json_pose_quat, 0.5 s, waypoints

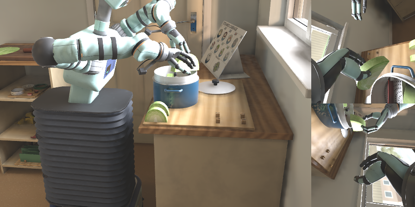R 519 -338 264, 76 0 -64, 22 94 26, 31, tips 13 18 105, 18 61 105, 3 62 106. L 470 -111 250, 18 19 -97, -75 67 0, 20, tips 13 -23 104, 17 -54 105, 3 -55 105. Base. Camera 578 -1464 589, -15 92 -37, 99 15 -3
{"right": {"position": [0.519, -0.338, 0.264], "rotation": [0.415, 0.159, 0.893, 0.075], "gripper": 0.031, "thumb": [0.013, 0.018, 0.105], "index": [0.018, 0.061, 0.105], "middle": [0.003, 0.062, 0.106]}, "left": {"position": [0.470, -0.111, 0.250], "rotation": [0.120, -0.405, 0.905, 0.052], "gripper": 0.020, "thumb": [0.013, -0.023, 0.104], "index": [0.017, -0.054, 0.105], "middle": [0.003, -0.055, 0.105]}, "base": [0.000, 0.000, 0.000]}

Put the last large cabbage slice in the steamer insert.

{"right": {"thumb": [0.012, 0.018, 0.105]}, "left": {"position": [0.466, -0.073, 0.250], "rotation": [0.109, -0.559, 0.819, 0.074], "gripper": 0.005, "thumb": [0.015, -0.043, 0.097], "index": [0.017, -0.040, 0.100], "middle": [0.004, -0.048, 0.102]}}
